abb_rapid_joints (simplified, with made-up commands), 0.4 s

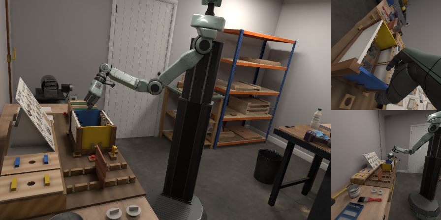R joints 70 35 72 41 -90 -106, 437 -569 197, 24 -39 -89, 83 55 -2, 48, tips 19 12 149, 19 104 150, 8 53 90, -13 48 80. Torso joints 826. Base. Camera 1653 257 679, -92 -25 -29, -31 94 15
MoveAbsJ [69.5,34.8,72.3,40.9,-90.3,-105.9], v10, fine, tool0;
g_MoveTo 47.6;
Set_thumb [19.4,11.9,148.8];
Set_index [19.4,104.3,150.1];
Set_middle [7.9,53.0,89.5];
Set_ring [-13.4,48.4,80.2];
Set_torso [826.1];
Set_base [0.0,0.0,0.0];

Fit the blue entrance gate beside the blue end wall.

MoveAbsJ [67.7,32.9,77.8,34.5,-86.7,-87.2], v80, fine, tool0;
g_MoveTo 25.0;
Set_thumb [19.4,27.4,148.8];
Set_index [19.3,86.7,150.1];
Set_middle [7.8,53.0,89.4];
Set_ring [-13.2,48.2,80.5];
Set_base [0.1,0.0,0.0];
